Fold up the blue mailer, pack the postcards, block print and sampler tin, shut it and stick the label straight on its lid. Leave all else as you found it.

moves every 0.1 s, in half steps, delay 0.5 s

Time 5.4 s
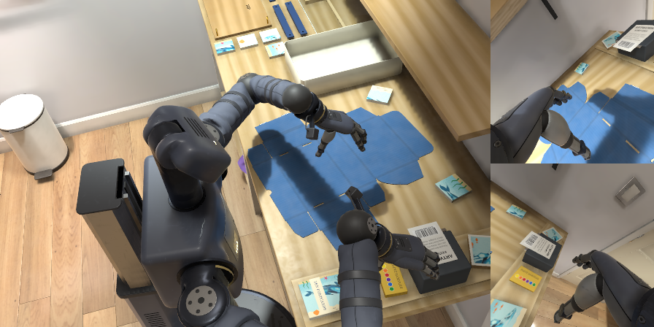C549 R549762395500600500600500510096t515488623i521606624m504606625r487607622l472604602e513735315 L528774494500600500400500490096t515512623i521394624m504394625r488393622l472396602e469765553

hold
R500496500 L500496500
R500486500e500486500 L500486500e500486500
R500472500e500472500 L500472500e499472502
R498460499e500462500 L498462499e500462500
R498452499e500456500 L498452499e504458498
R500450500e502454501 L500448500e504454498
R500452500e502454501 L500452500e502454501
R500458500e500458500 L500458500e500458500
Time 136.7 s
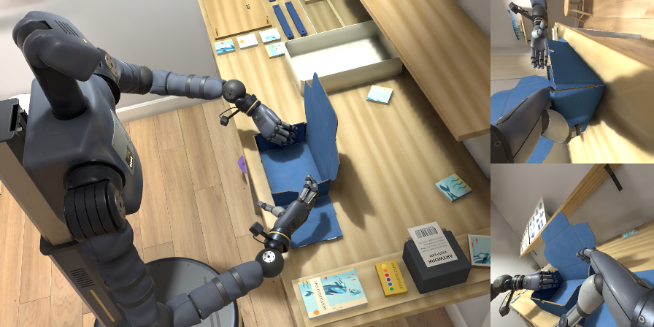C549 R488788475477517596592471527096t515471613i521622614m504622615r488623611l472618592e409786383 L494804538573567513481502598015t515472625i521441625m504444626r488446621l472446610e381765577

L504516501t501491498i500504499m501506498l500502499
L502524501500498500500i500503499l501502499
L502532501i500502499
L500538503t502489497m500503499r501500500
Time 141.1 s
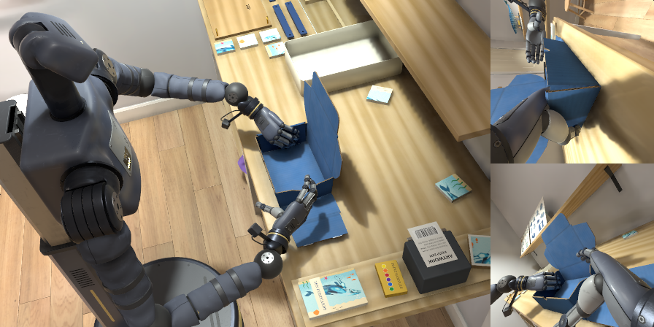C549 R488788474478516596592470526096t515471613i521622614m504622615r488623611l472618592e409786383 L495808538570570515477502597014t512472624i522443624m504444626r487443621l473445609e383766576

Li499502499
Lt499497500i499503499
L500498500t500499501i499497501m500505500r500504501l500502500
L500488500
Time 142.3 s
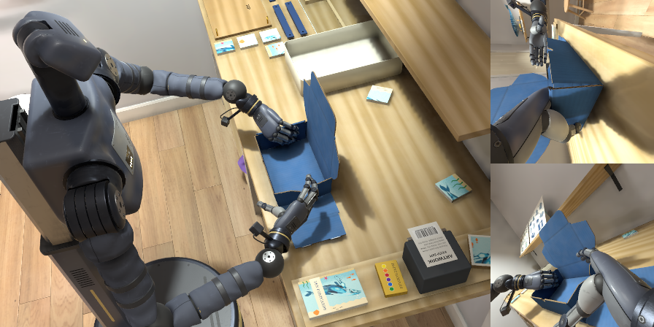C549 R488788475477517596592471527096t515471613i521622614m504622615r488623611l472618592e409786383 L495804538573567515478502598005t515466623i521446624m504446625r487446622l473445609e381765577

L497528500
L497534500
L496538499
L496542499t504462479m501510494r501503499
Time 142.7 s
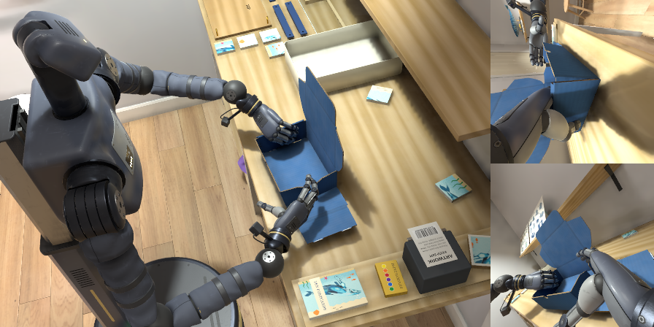C549 R488788475477517596592471527096t515471613i521622614m504622615r488623611l472618592e409786383 L495805538573567515478502598003t517464623i522446624m504447625r488448621l473447608e381765577

L496544499
L496540499
L496530499
L496518499
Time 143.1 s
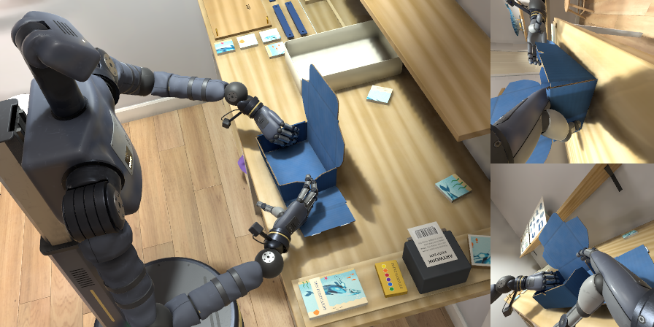C549 R488788474478517596592471527096t515471613i521622614m504622615r488623611l472618592e409786383 L495806538572568515478503597003t516465623i521447624m503448625r487450621l473447608e382766576

L496508499
L497502498
hold
hold
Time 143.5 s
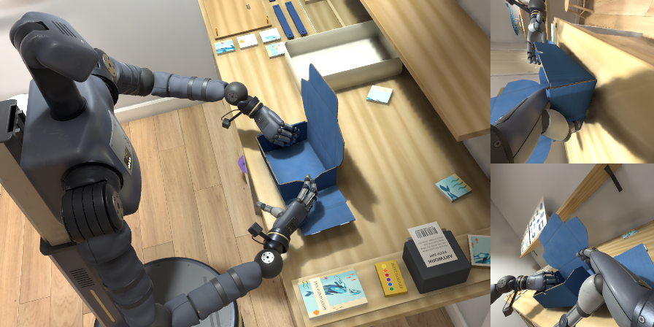C549 R488788474478516596592471527096t515471613i521622614m504622615r488623611l472618592e409786383 L495807538572568515478502597003t516465623i521446624m502448625r488449621l473447608e383766576

hold
hold
L500500500500500500500
hold
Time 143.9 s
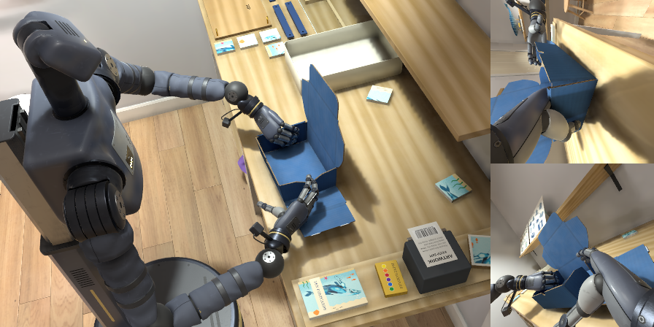C549 R488788475478517596592471527096t515471613i521622614m504622615r488623611l472618592e409786383 L495806538571568515478502598003t516465623i521446624m502448625r488449621l473447608e382765577

hold
hold
Lt502474489i499512495m502507496r500503499
L498504499500500497500t500494498i500503499m501502499r500501500
